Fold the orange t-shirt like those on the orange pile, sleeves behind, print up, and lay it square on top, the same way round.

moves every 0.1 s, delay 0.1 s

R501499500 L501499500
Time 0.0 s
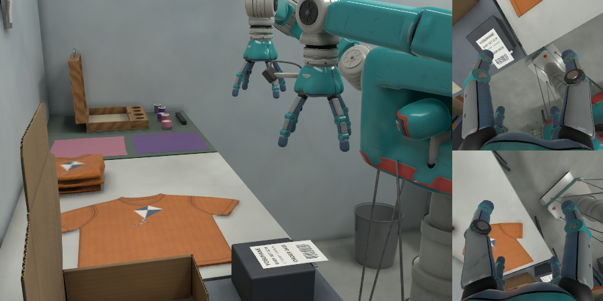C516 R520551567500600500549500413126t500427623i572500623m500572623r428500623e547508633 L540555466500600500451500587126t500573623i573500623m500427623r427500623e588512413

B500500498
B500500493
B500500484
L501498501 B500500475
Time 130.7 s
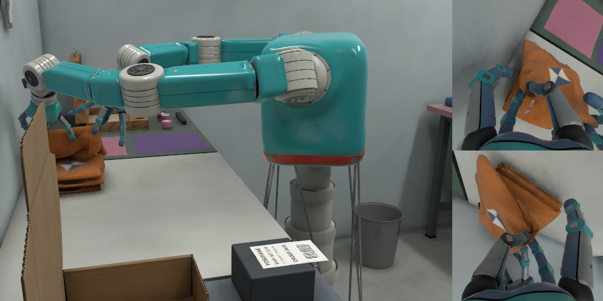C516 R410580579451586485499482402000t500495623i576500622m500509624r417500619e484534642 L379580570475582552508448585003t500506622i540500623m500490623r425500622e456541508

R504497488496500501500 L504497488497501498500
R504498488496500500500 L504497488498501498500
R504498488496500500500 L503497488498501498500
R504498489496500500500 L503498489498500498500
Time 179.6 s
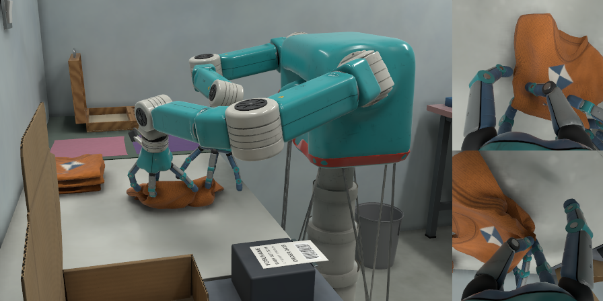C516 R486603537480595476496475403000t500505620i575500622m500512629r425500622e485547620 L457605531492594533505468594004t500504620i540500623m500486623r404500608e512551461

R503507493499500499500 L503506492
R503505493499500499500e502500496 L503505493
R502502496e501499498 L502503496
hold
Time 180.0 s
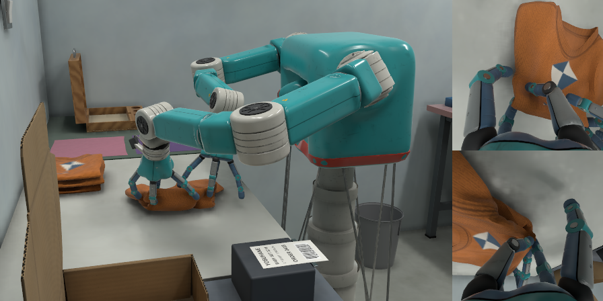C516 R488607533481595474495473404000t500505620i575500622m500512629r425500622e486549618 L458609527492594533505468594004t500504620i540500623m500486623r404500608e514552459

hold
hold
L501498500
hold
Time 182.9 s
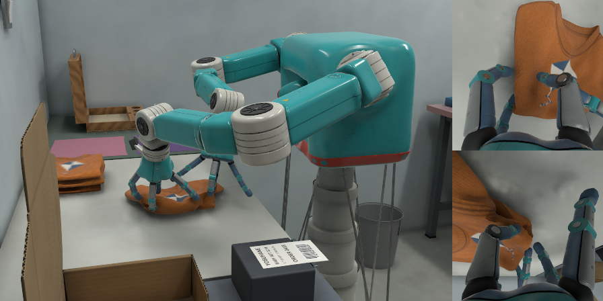C516 R488607533481595474495472404033t500477623i593500612m500523623r404500609e486549618 L458609526492594533505468594045t500528623i540500623m500470623r404500608e514552459

Ri503500497
R501497501 L500497500
R501493501 L500493499
R501489501501499500500 L499489499
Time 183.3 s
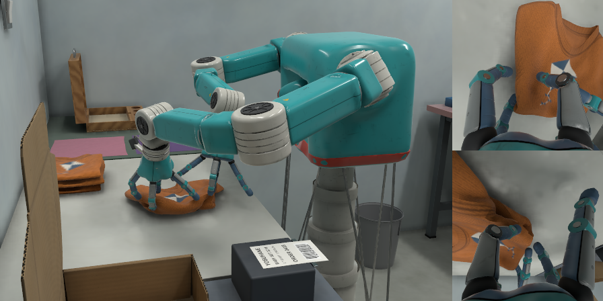C516 R488607533481595474495472404032t500477623i593500612m500523623r404500609e486548618 L458608526492594533505468594045t500528623i540500623m500470623r404500608e514552458

R502486502502499499500 L498487499499500500500
R501484502503500499500 L498485499
R501484504503500499500 L497483500499500500500
R502483504503500499500 L497483500498500500500
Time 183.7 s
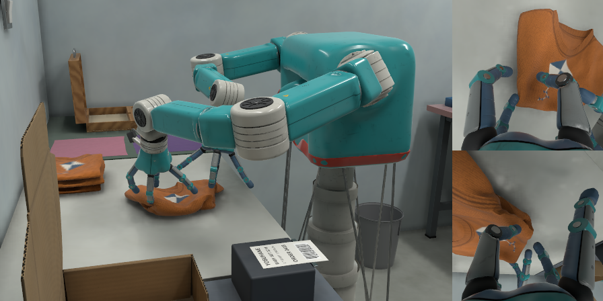C516 R488601534482596476495475403032t500477623i592500612m500523623r404500609e485545618 L457603525492594532505468595045t500528623i540500623m500470623r404500608e513549458

R502484506503500499500 L497484501498500499500
R502485507503499499500 L497484501498500499500
R502487508504499498500 L497486502498498499500
R502488510505500497500 L496486505498495499500
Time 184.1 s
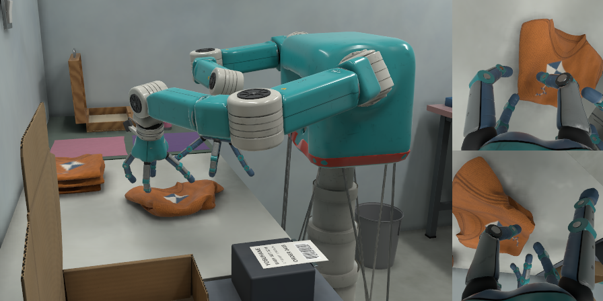C516 R489595537484597480496479402032t500477623i592500612m500523623r404500609e485541618 L455597525493595529505471596045t500528623i540500623m500470623r404500608e511545460

R502489512506500496500 L495487507498493499500
R503489514506499496500 L493488509497492499500
R503490516505500496500 L492489511497492499500
R502492517505500496500 L492489513498492499500
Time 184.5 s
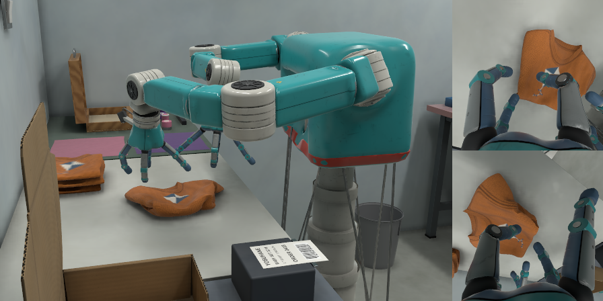C516 R490590542490599488495488401032t500477623i592500612m500523623r404500609e484538619 L452592528492596525495475597045t500528623i540500623m500470623r404500608e508542464

R502493518505500496500 L491491514498493499500
R503494518504499497500 L491493514498493499500
R503495517504499497500 L492493515498494500500
R502496516504500497500 L493494514498494500500
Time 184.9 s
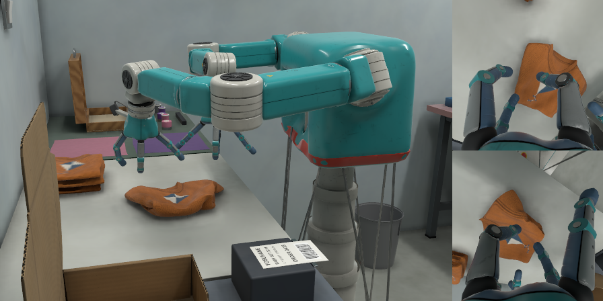C516 R491588550496600495496494400032t500477623i592500612m500523623r404500609e482537624 L448588534491597521484478596045t500528623i540500623m500470623r404500608e503540471

R502498515503500498500 L493496512499495500500
R502498513503500498500 L495497511499496500500
R502498507 L498497507
hold
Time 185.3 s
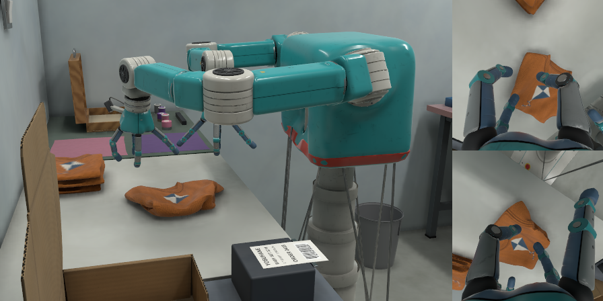C516 R492587556500600500496500400032t500477623i592500612m500523623r404500609e481537628 L445587540490598518477480595045t500528623i540500623m500470623r404500608e500538477

R501499500
L500499500
hold
hold
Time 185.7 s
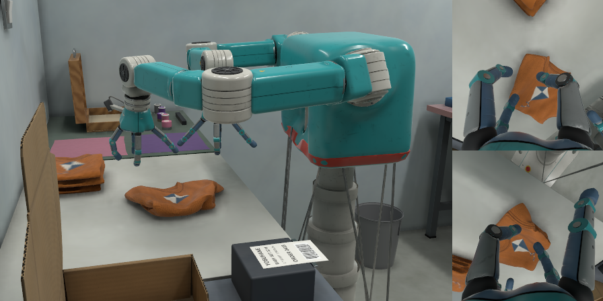C516 R492587557500600500496500400032t500477623i592500612m500523623r404500609e481537628 L444587540490598518476480595045t500528623i540500623m500470623r404500608e500538478

hold
Lt500497500m500505500
hold
hold
hold
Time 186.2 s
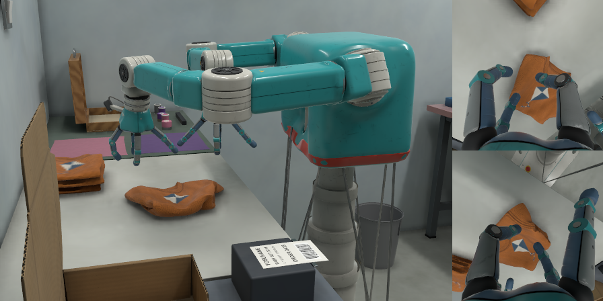C516 R492587557500600500496500400032t500477623i592500612m500523623r404500609e481537628 L444587540490598518476480595039t500525623i540500623m500474624r404500608e499538478

hold
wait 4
R501502504500498500500 L499502503499500499500
R501506507500496501500 L496506506497501498500
R500510510500496501500 L494509509496502497500
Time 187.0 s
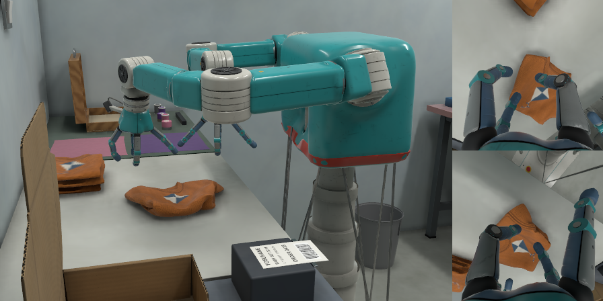C516 R492588558500600500498500400032t500477623i592500612m500523623r404500609e481537628 L444588541491598517476481595037t500525623i540500623m500475623r404500608e499538479

R501512511500495501500 L493510510496502497500
R501513510500494501500 L492512510495502497500
R501514510499493501500 L493514510494503497500
R501516510499492501500 L494516509494503497500
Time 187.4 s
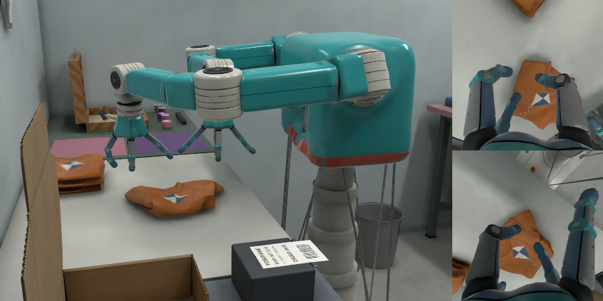C516 R492594562498600500506500400032t500477623i592500612m500523623r404500609e480540633 L440594545497599510479489597037t500525623i540500623m500475623r404500608e496540488

R501517508500492501500 L495516507494502497500
R501518504500494501500e500506503 L497517504495502497500
R501518501500496501500 L499518502496502498500
R501517501500498501500 L500518501
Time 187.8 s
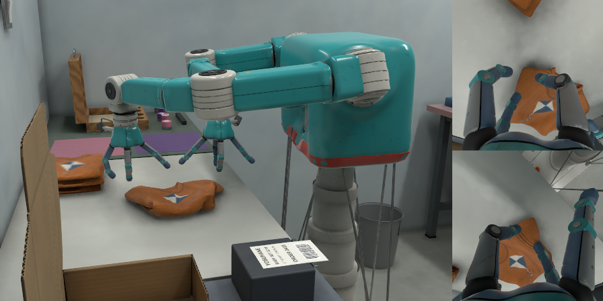C516 R492602565497600499516500401032t500477623i592500612m500523623r404500609e480544636 L438602547502600502482498598037t500525623i540500623m500475623r404500608e493542499

R501517500 L501517500
R501516500 L501516500
R501514500 L501515500
R501512500 L501513500
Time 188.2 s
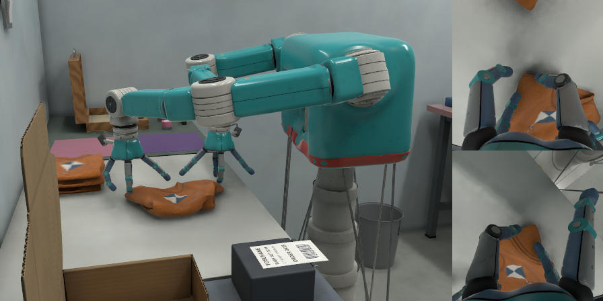C516 R492609565496600499517500402032t500477623i592500612m500523623r404500609e481548636 L438609547502600501483500598037t500525623i540500623m500475623r404500608e494546502

R501510500 L501510500
R501506500 L501506500
R501503500 L501503500
R501502500 L501502500
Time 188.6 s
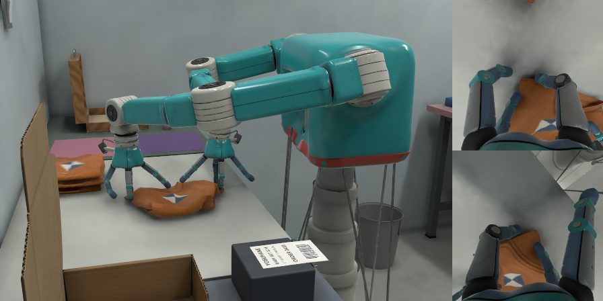C516 R492614565496600499517500401032t500477623i592500612m500523623r404500609e481551636 L438614547502600501483499598037t500525623i540500623m500475623r404500608e494549503

R501502500 L501502500
R501502500 L500501500
R501502500 L500501500
hold
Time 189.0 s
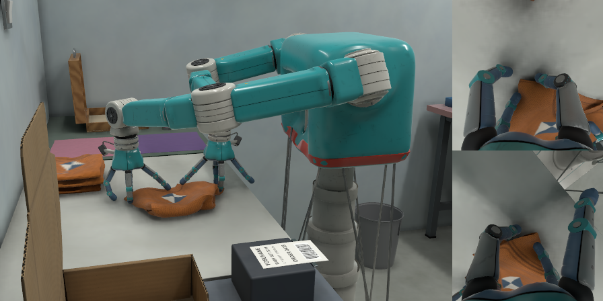C516 R492615565496600499517500401032t500477623i592500612m500523623r404500609e481552636 L438615547502600501483499598037t500525623i540500623m500475623r404500608e494550503

L501499500
Rm500501501
hold
Rt500503500m500497501
Rt500504500m500496500 L502499501
R500500500t500504500 L503499501
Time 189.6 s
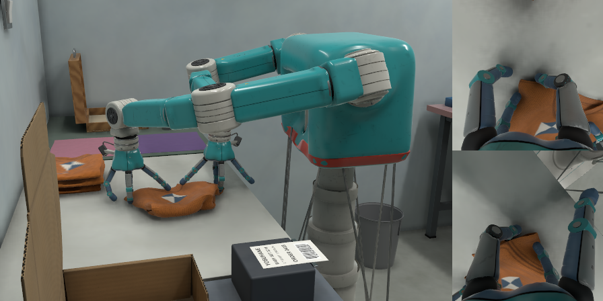C516 R492616565496600499517500401029t500479623i592500612m500521623r404500609e481552636 L438616547502600501483500598037t500525623i540500623m500475623r404500608e494550503

Rt500504500m500496500 L504499501
R499500500t500504501m500497501
Rt500504500m500497501 L502499500
Rt500505500m500497501
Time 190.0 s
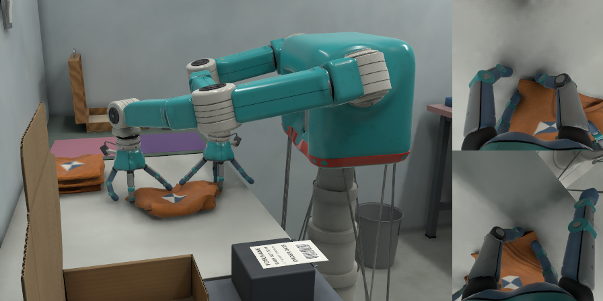C516 R491616565496600499517500401019t500483623i592500612m500516622r404500609e481552636 L439616548502600501483500598036t500525623i540500623m500475623r404500608e494550502

Rt500505500m500496501
Rt500505500m500496501
Rt500505500m500496501
Rt500505500m500496501
